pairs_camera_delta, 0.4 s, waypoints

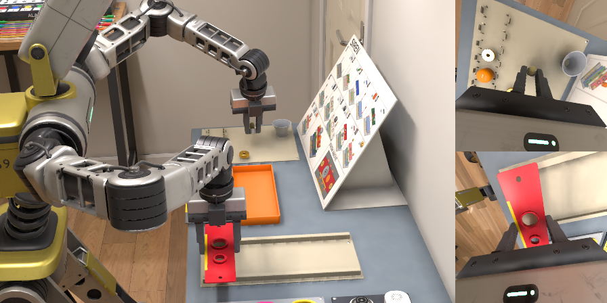R -16 187 1467, 5 88 47, 100 -5 0, 57. L 66 -62 1951, 1 72 69, 99 -10 9, 19. Base. Camera 912, -5 -88 -47

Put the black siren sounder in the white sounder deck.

R: position x=+0 y=+0 z=+1 rotation rx=+0.3 ry=-0.3 rz=+0.0 grip=-7 | L: position x=+0 y=+0 z=-3 rotation rx=+16.4 ry=-1.7 rz=+1.5 grip=-7 | base forward=+0 left=+0 turn_left=+0.0
